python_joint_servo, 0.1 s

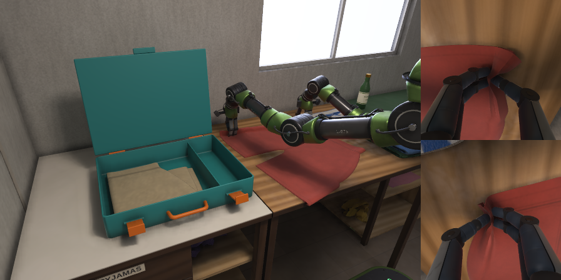R joints -17 47 71 -13 -81 -161, 742 -45 17, -3 0 -100, -100 7 3, 2, tips 0 -10 142, 12 9 144, -12 9 144. L joints 11 60 45 12 -69 161, 817 339 16, -4 0 -100, 99 -14 -4, 0, tips 0 8 142, 12 -9 145, -12 -9 144. Torso joints 404. Base. Camera -256 950 620, 80 -37 -46, -43 -90 -1
right.servo_j([-0.294, 0.820, 1.235, -0.227, -1.417, -2.817])
right.gripper.move(0.002)
right.move_thumb(0.000, -0.010, 0.142)
right.move_index(0.012, 0.009, 0.144)
right.move_middle(-0.012, 0.009, 0.144)
left.servo_j([0.186, 1.049, 0.786, 0.212, -1.204, 2.807])
left.gripper.move(0.000)
left.move_thumb(0.000, 0.008, 0.142)
left.move_index(0.012, -0.009, 0.145)
left.move_middle(-0.012, -0.009, 0.144)
torso.move(0.404)
base.move(0.000, 0.000, 0.000)

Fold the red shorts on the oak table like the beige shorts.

right.servo_j([-0.296, 0.813, 1.262, -0.233, -1.427, -2.810])
right.gripper.move(0.000)
right.move_thumb(0.000, 0.007, 0.134)
right.move_index(0.012, -0.003, 0.139)
right.move_middle(-0.012, -0.004, 0.138)
left.servo_j([0.187, 1.046, 0.817, 0.209, -1.233, 2.813])
left.move_thumb(0.000, -0.008, 0.134)
left.move_index(0.012, 0.005, 0.138)
left.move_middle(-0.012, 0.004, 0.139)
